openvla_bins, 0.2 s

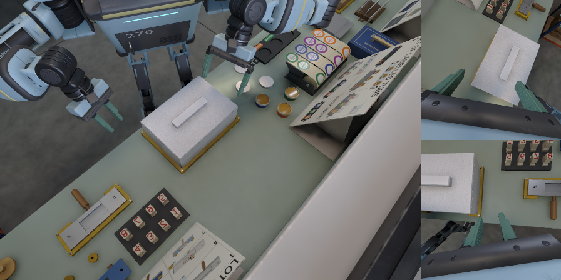R -285 -52 745, 35 57 74, -48 79 -38, 34. L 36 -171 746, -26 75 61, -86 -47 21, 110. Base. Camera 818, 1 -44 -90

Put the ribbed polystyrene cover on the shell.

128 128 128 128 128 128 78 130 127 127 129 128 127 255 128 128 128
